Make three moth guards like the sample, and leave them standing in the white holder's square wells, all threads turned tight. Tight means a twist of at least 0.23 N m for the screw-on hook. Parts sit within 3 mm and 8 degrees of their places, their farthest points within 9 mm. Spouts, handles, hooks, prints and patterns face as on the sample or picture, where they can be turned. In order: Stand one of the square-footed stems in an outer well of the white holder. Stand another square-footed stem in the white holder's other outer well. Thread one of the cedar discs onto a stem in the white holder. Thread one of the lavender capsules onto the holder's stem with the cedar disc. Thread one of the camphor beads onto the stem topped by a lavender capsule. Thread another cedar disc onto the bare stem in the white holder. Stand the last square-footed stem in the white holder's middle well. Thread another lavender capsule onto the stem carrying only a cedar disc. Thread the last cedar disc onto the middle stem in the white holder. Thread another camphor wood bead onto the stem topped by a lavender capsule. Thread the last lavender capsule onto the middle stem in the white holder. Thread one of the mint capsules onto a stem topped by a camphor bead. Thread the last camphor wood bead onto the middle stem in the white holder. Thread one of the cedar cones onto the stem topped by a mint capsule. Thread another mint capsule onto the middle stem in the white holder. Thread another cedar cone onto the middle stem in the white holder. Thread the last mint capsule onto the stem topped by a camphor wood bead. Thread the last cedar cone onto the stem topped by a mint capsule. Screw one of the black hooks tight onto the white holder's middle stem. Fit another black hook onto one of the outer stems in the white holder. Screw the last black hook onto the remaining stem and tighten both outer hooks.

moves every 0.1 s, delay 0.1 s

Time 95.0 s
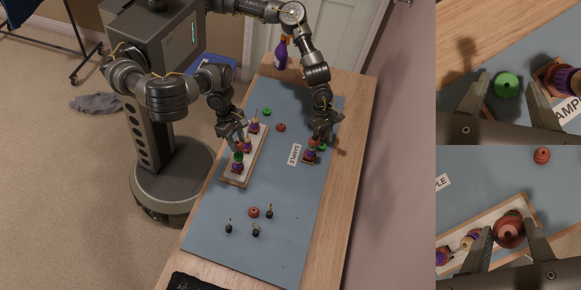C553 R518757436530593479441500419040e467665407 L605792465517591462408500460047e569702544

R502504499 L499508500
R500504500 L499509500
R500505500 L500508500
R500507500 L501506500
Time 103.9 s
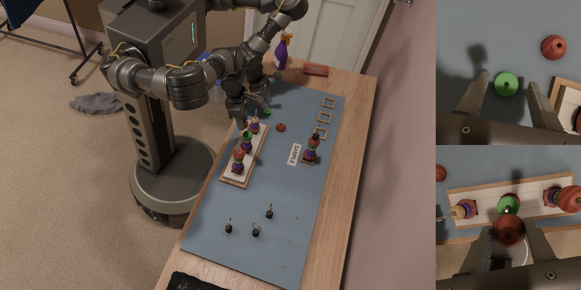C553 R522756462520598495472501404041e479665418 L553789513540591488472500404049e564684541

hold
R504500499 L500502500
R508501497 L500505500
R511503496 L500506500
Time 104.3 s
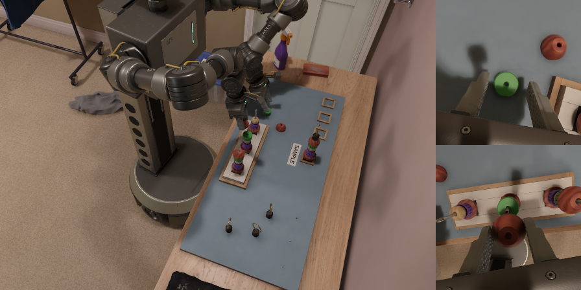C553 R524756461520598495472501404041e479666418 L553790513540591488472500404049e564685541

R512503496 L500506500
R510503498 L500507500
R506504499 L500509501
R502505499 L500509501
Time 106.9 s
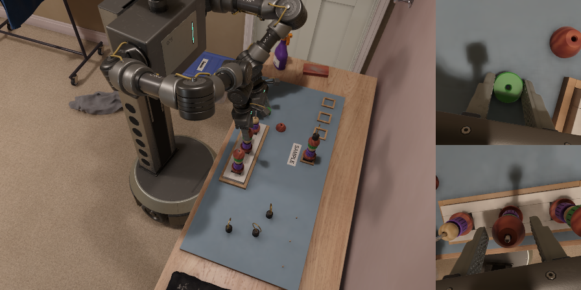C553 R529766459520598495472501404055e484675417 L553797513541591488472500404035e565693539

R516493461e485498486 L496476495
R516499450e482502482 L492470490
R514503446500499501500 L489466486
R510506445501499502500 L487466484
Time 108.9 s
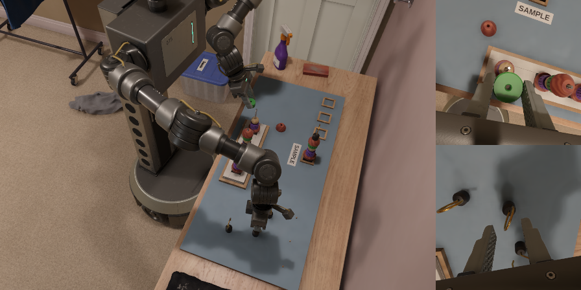C553 R532779374501600500480501402034e480694406 L531755485541591488472500404035e535653527

hold
L504500499
R499500501 L508500498
L512502497
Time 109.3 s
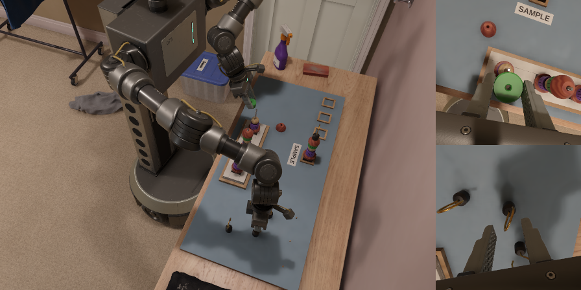C553 R532779374500600501481501402034e480694407 L532755485541591488472500404035e535653528

L513503497
L510504497
L506504499
L503504500
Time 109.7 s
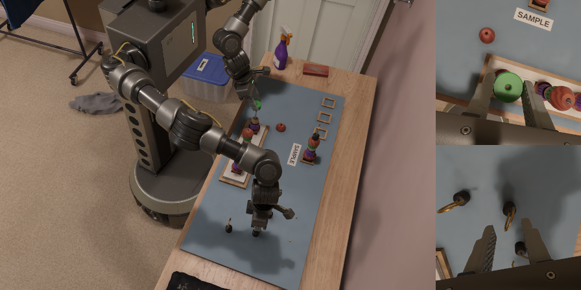C553 R532779374500600501481501402034e480694406 L537757484540591488472500404035e539655528

L501504500
L500505500
L499507500
L499510500
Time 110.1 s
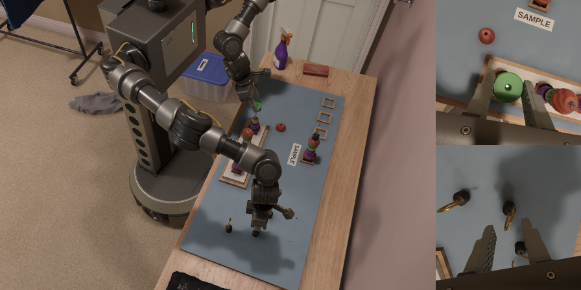C553 R532779374500600501481501402034e480694406 L537759484541591488472500404035e539657527

L500516500
L500527500
L500534500
L500526500
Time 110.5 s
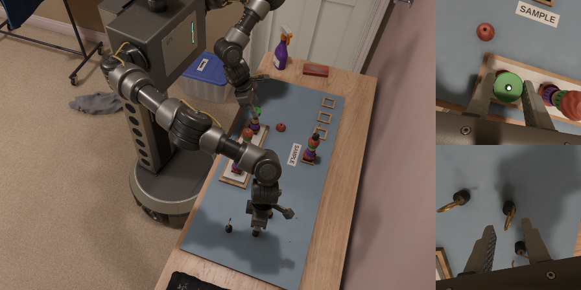C553 R532779374500600501481501402034e480694406 L537769484541591488472500404035e541665523

L500511500500500500514
hold
L499499501
hold
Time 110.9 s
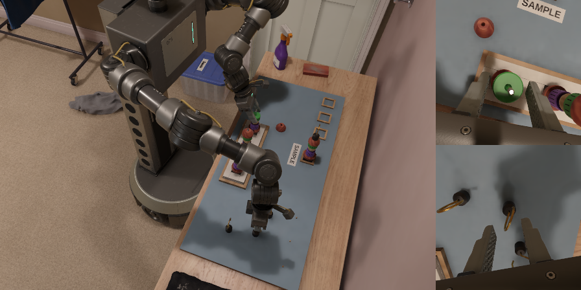C553 R532779374500600501481501402034e480694406 L537772484541591488472500404049e541667522

hold
hold
hold
hold
L505494500e500493504
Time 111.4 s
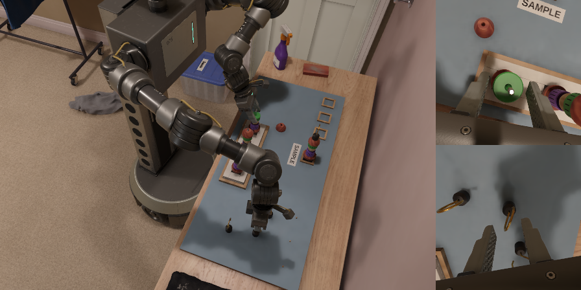C553 R532779374500600501481501402034e480694406 L537772484541591488472500404049e541667522

L512490499
L527492499501498502500
L540500500501496505504
R501500500 L548512502502494508500
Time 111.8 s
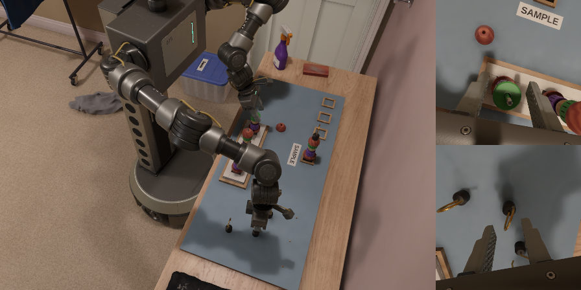C553 R532779374500600501481501402034e480694406 L542769483540591489473500404049e543665525

L548524505502492510500
L541533510502492511500
L531536513501493510500
L519532516501494507500e518524513
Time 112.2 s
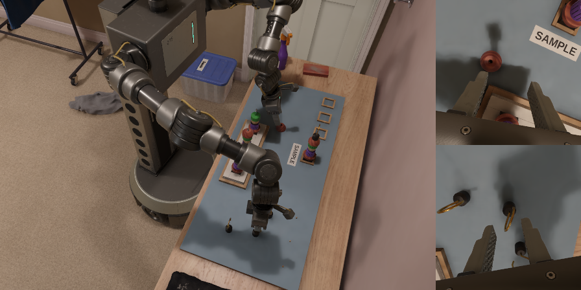C553 R532779374500600501481501402034e480694406 L563780486526596496484501401053e560678537

L509525516500496504500e511516509
L502515511
L499508507
L498503503500500500500
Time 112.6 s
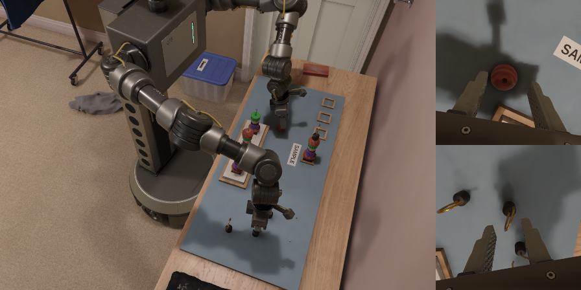C553 R532779374500600501481501402034e480694406 L567789492521598498489500401053e563682540

L499501501
hold
hold
L499505500
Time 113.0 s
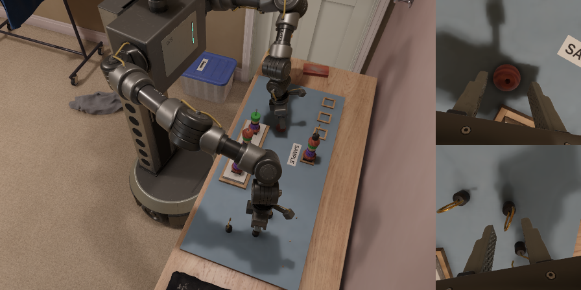C553 R532779374500600501481501402034e480694406 L567790492521598498489500401053e563683540

L499510500
L499516500e504518499
L500519500e507524502
L500517500e506522502
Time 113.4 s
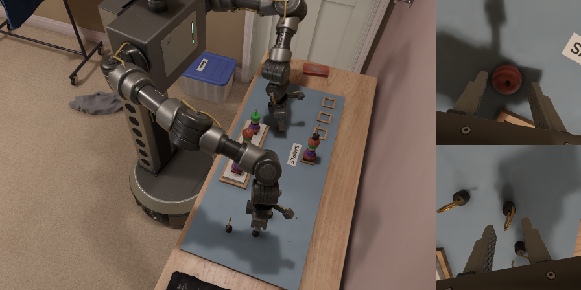C553 R532779374500600501481501402034e480695407 L566795492521598498489500401053e564687539

L500512500e504518501
L500507500e503511502
L500504500500500500483e503509503
hold
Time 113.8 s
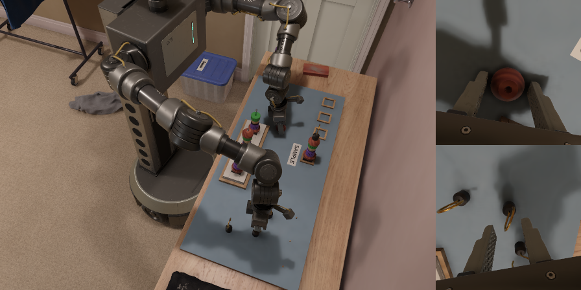C553 R532779374500600501481501402034e480694406 L566799492521598498489500401053e566695540

L500502501
hold
hold
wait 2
L500494500500500500490
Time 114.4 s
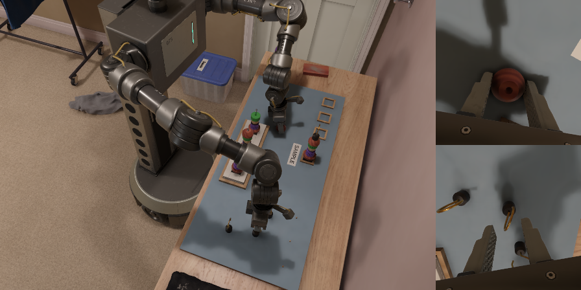C553 R532779374500600501481501402034e480694406 L566800492521598498489500401042e566696540

L499485500
L497470500
L494459499
L490452498
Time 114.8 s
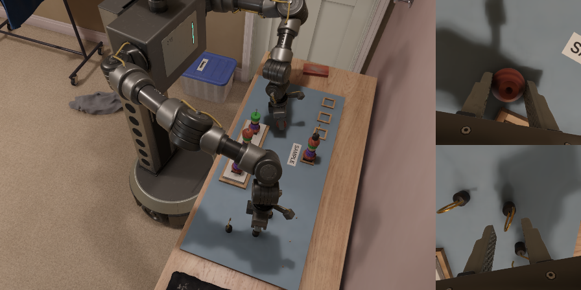C553 R532779374500600501481501402034e480694407 L565789492521598498489500401042e566688542

L485450497
L479451496e487463499
L473454495e483464495
L465458493e477462491
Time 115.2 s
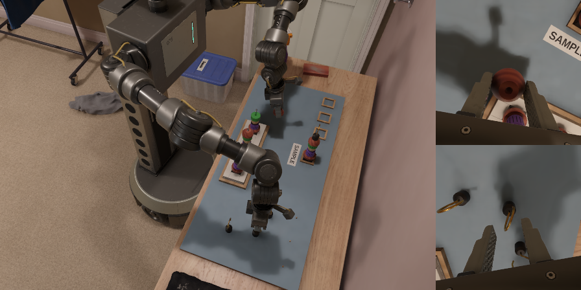C553 R532779374500600501481501402034e480694407 L559771490521598498489500401042e563676543

L460465492e472463487
L457474491e473472484
L457482491e476483483
L464492493
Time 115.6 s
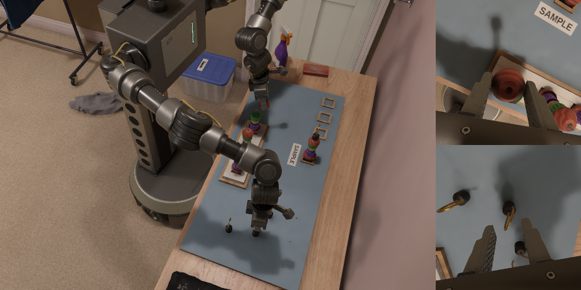C553 R532779374500600501481501402034e480694407 L539756487521598498489500401042e550660536

L473498494
L483501497
L491502498
L496502500
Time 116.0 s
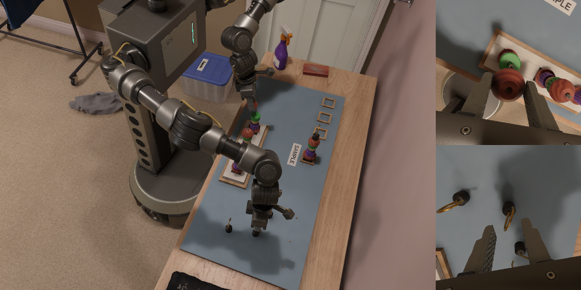C553 R532779374500600501481501402034e480694407 L531756485521598498489500401042e546660532

hold
L500500500
hold
L501500500
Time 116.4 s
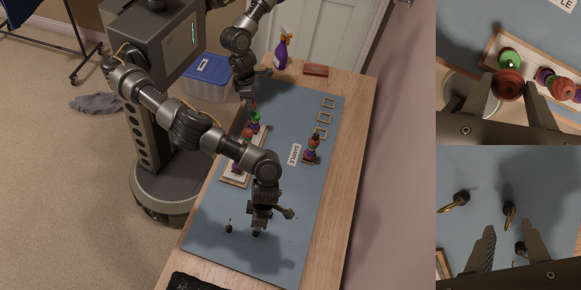C553 R532779374500600501481501402034e480694407 L531756485521598498489500401042e546660532

R500503500 L504500500
R500507500 L508501500
R500511500 L511502499
R500513500 L513503499
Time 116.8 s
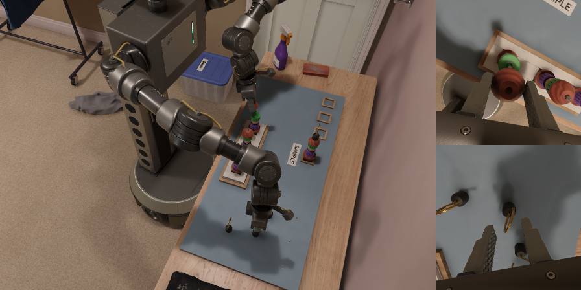C553 R532782374500600501481501402034e480696406 L533757484521598498489500401042e547661533

R500517500 L510503499
R500519500 L506504499
R500520500e503518502 L503505499
R500520500 L501505500
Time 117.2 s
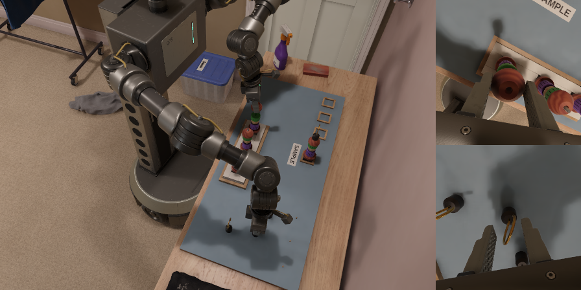C553 R532790374500600501481501402034e481702407 L537759484521598498489500401042e549662533

R500519500 L500505500
R500517500 L499506501
R499514501 L499509501
R500509500 L500513500
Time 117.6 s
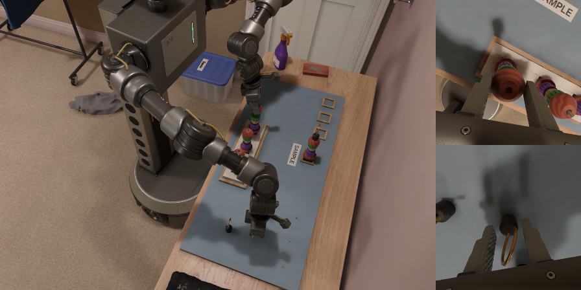C553 R532797374500600501481501402034e482708408 L537761484521598498489500401042e549664532

R500506500 L500517500
R500505500 L500517500
R500503500 L500512500
R500502500500500500482 L499506500500500500513
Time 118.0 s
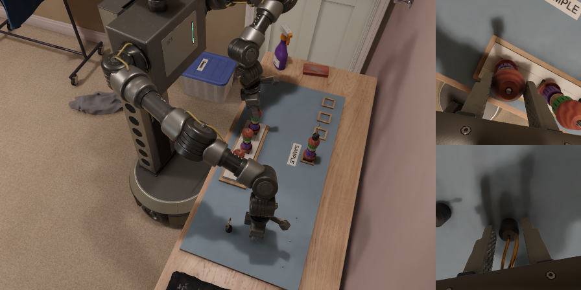C553 R532799374500600501481501402034e482709408 L537768484521598498489500401042e550669530

hold
R500501500 L500499500
hold
hold
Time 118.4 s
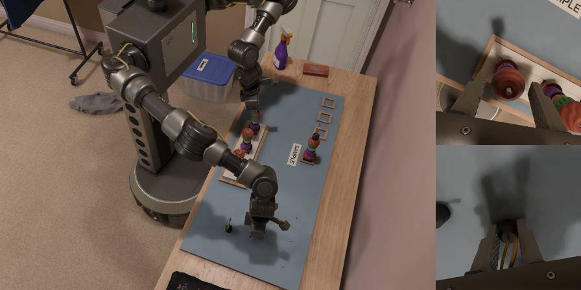C553 R532800374500600501481501402023e483710408 L537768484521598498489500401055e550669530

hold
hold
R500501500500500500490
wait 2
R500494502 L501496501
R499487505 L503492502
R498476515 L509487505
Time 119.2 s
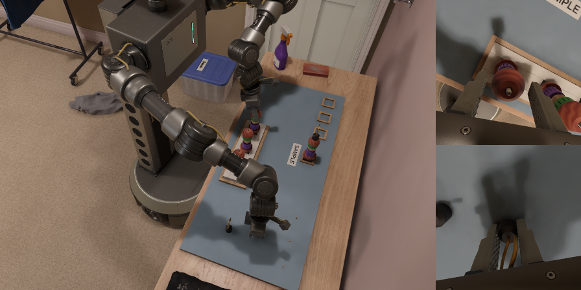C553 R532798375500600501481501402023e482709408 L537767484521598498489500401055e550669530

R497469528500499500500 L515483509e505485517
R497465537500496500500 L522478512
R496467544500493501500 L527476515
R496469547501490501500 L530476516
